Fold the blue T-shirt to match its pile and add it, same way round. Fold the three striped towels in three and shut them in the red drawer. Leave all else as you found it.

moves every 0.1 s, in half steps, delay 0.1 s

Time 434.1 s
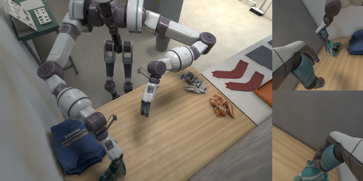C555 R478734303511598481552478417000t522544654i530561654m507562654e375689413 L515720371494597475522526594056t521481653i530404655m506404654e617687477

R506450524491498495500 L500496520498500500500
R508448525491496495500 L502496520496500500500
R508448525493496495500e474486504 L502496522
R508450525493496495500e474484504 L500498522498500500500
R506450524493496495500e476486506 L500498522498500502500
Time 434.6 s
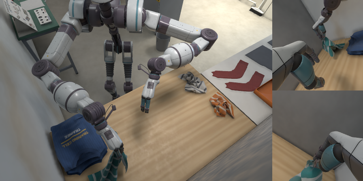C555 R480720310517595475552470420000t522544654i530561654m507562653e367687415 L515719376494596472522528593056t521481653i530404655m506404654e620683482

R506454524493496495500e478492506 L500498520498500502500
R506458522493498495500e482494506 L500498518498500500500
R504470518496498496500e486496503 L499500514498500500500
R503476512496498496500e490494503 L501500510
R503490506e496498500
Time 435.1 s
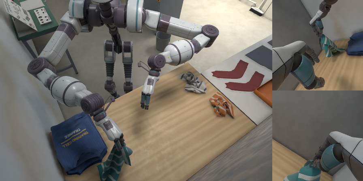C555 R481709315521593469553463424000t522544654i530561654m507561653e362684416 L515718381493595470521531593056t521481653i530404655m506404654e621680486

hold
hold
hold
hold
hold
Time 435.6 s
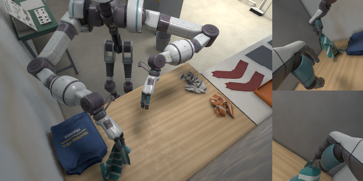C555 R482708315522593469553462424000t522544654i530561654m507561653e362684416 L515719381493595470521531593056t521481653i530404655m506404654e622679487

hold
hold
hold
hold
hold
